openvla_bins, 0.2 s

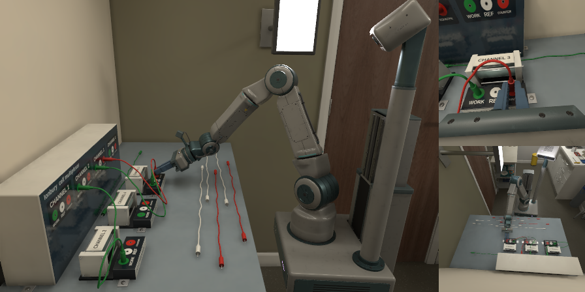R -236 94 1196, -88 46 11, -4 -31 95, 11. Base. Camera 530, 2 -95 -32

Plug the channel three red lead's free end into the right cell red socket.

128 132 129 128 128 128 0 128 128 128
